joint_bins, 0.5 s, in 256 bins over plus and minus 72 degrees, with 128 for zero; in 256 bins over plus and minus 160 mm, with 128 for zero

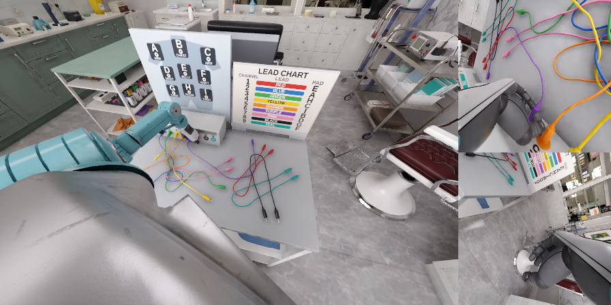R joints 99 83 -114 133 35 -50 29, 429 -339 179, 24 -34 -91, 82 57 0, 24, tips 15 27 124, 21 66 125, 4 66 125. L joints 1 51 14 80 61 -72 -93, 384 590 31, 14 51 -85, -39 82 42, 1, tips 19 -35 106, 18 -58 107, 7 -45 63. Torso joints 350. Base. Head 43 50. Camera 110 52 601, 47 44 -76, 68 -73 0

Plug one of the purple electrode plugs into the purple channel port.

128 128 128 128 128 128 128 64 128 128 128 128 128 128 128 128 128 136 129 124 120 129 127 125 0 128 128 128 128 128 128 128 128 128 128 128 128 128 128 128
